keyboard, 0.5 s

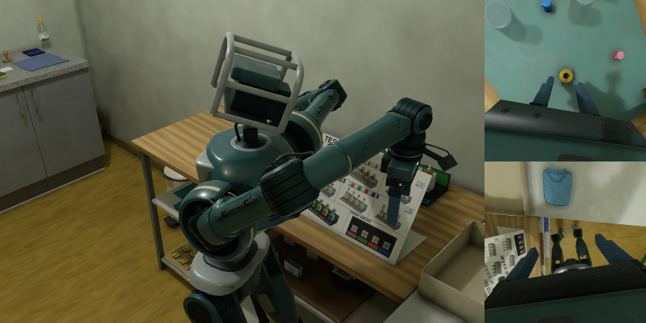R 313 627 878, 0 100 0, -47 0 -88, 110. L 137 1009 1847, 3 94 33, 100 0 -7, 44. Base. Camera 1073, -2 50 87, 100 4 0

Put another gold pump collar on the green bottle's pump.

L> d1 f11 w5 i1
